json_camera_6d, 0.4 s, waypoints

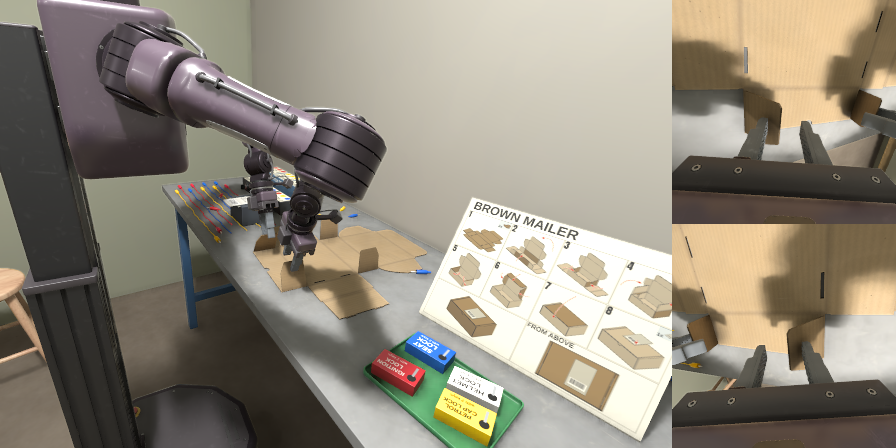R -115 89 897, -26 70 66, 42 70 -58, 43. L -198 29 1026, 13 99 4, 48 -3 -88, 39. Base. Camera 1303, 7 -92 -38
{"right": {"position": [-0.115, 0.089, 0.897], "rotation": [0.867, -0.132, 0.480, 0.424, 0.699, -0.576], "gripper": 0.043}, "left": {"position": [-0.198, 0.029, 1.026], "rotation": [0.868, -0.134, 0.478, 0.478, -0.030, -0.878], "gripper": 0.039}, "base": [0.000, 0.000, 0.000]}

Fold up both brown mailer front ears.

{"right": {"position": [-0.129, 0.115, 0.932], "rotation": [0.868, -0.134, 0.478, 0.417, 0.717, -0.558], "gripper": 0.048}, "left": {"position": [-0.186, 0.073, 1.021], "rotation": [0.868, -0.134, 0.479, 0.476, -0.053, -0.878], "gripper": 0.061}, "base": [0.000, 0.000, 0.000]}
